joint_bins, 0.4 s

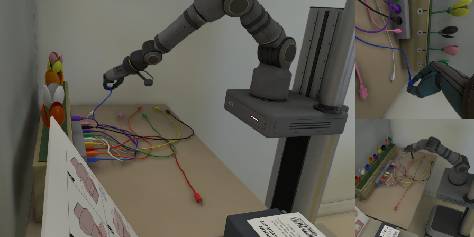R joints -19 50 -42 100 -6 -9 -12, 582 -211 121, 7 -67 -74, 99 10 0, 1, tips 12 31 104, 13 50 105, 6 38 53. Torso joints 588. Base. Camera 740 908 413, -34 -88 -33, -94 33 10

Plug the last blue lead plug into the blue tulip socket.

129 105 158 139 92 110 115 0 128 127 128 128 129 128 128 128 128 128 128 128 128
